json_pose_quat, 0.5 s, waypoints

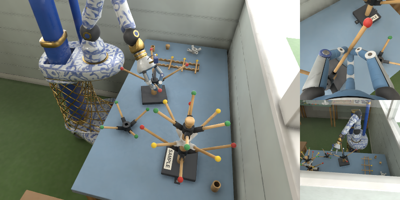R 455 -356 181, 48 -47 -74, -87 -37 -33, 4, tips 0 -15 146, 5 5 144, -6 6 144. Base. Camera 469 -1070 819, -4 70 -71, 100 7 1
{"arm": {"position": [0.455, -0.356, 0.181], "rotation": [0.048, 0.747, -0.557, 0.360], "gripper": 0.004, "thumb": [0.000, -0.015, 0.146], "index": [0.005, 0.005, 0.144], "middle": [-0.006, 0.006, 0.144]}, "base": [0.000, 0.000, 0.000]}

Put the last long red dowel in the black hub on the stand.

{"arm": {"position": [0.453, -0.344, 0.174], "rotation": [0.040, 0.746, -0.540, 0.387], "gripper": 0.000, "thumb": [0.000, 0.002, 0.137], "index": [-0.010, -0.007, 0.133], "middle": [0.009, -0.006, 0.132]}, "base": [0.000, 0.000, 0.001]}
